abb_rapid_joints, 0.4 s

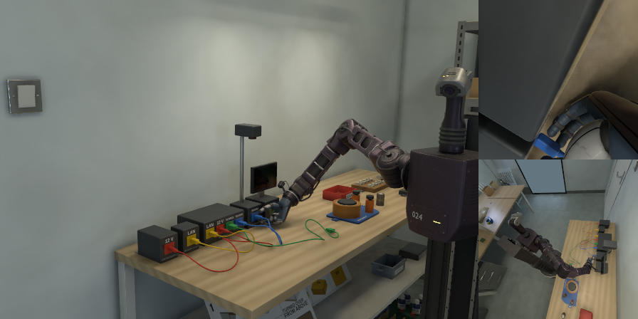R joints 52 115 -111 92 -141 -33 45, 269 -583 44, 100 3 3, 3 0 -100, 18, tips 13 23 104, 20 56 105, 5 52 104, -9 34 52, -18 32 48. Torso joints 573. Base. Camera 1142 790 574, -48 -85 -20, -87 49 1
MoveAbsJ [52.5,115.4,-110.7,91.9,-140.6,-33.4,44.8], vmax, fine, tool0;
g_MoveTo 18.5;
Set_thumb [12.8,22.6,103.9];
Set_index [20.1,55.6,105.3];
Set_middle [5.0,51.9,104.1];
Set_ring [-8.8,34.4,52.3];
Set_little [-17.8,32.4,47.7];
Set_torso [572.7];
Set_base [0.0,0.0,0.0];

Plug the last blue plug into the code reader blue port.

MoveAbsJ [48.6,128.0,-108.2,106.1,-140.7,-32.2,42.0], vmax, fine, tool0;
g_MoveTo 24.8;
Set_thumb [12.8,22.8,104.0];
Set_index [20.1,55.7,105.3];
Set_middle [5.1,62.3,105.2];
Set_ring [-8.8,34.4,54.2];
Set_little [-17.6,32.3,48.8];
Set_base [-0.1,0.0,-0.1];
